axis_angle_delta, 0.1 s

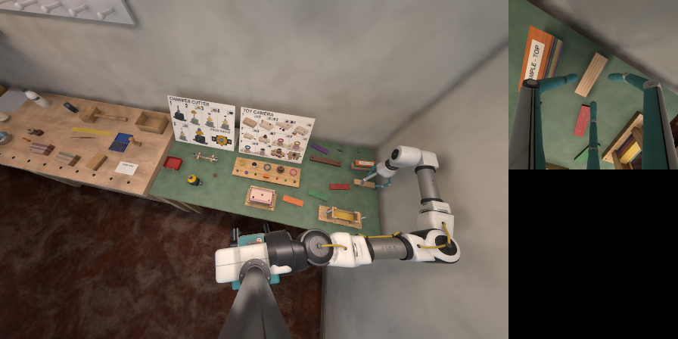R 313 -723 933, -4 -8 -100, -94 35 1, 70, tips 0 -41 200, 35 20 199, -36 21 200. Base. Head -8 66. Camera 62 -22 1862, 41 -5 -91, -13 -99 -1

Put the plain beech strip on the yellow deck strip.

position: 0.1 -0.3 -3.4; rotation: -0.81 -0.58 0.08 0.7; gripper: 7.0; thumb: 0.0 0.0 0.0; index: 0.1 0.0 0.0; middle: -0.1 0.0 0.0
base: 0.0 0.0 0.0
